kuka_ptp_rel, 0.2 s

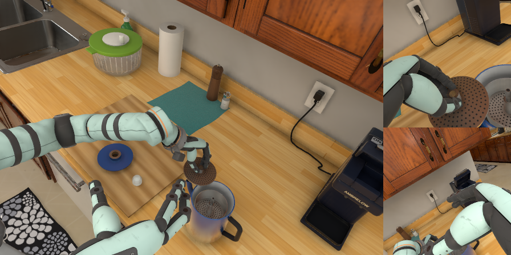R joints 106 79 -36 139 -132 96 -57, 344 -84 521, 44 84 -31, 88 -47 -3, 81, tips 13 -10 103, 18 89 104, 3 90 105. L joints 63 35 -33 94 71 -99 97, 594 88 197, 9 -35 -93, -99 -16 -3, 11, tips 13 -27 104, 17 -52 105, 3 -50 105. Torso joints 314. Base. Camera 276 -252 813, 43 55 -71, 85 -52 11

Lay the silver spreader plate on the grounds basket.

R: PTP_REL {A1 0.06, A2 -0.04, A3 -0.03, A4 0.00, A5 -0.02, A6 0.05, A7 0.01}
L: PTP_REL {A1 2.80, A2 -4.49, A3 -2.12, A4 -2.98, A5 -0.79, A6 0.91, A7 -1.26}
L: GRIP(0.0)
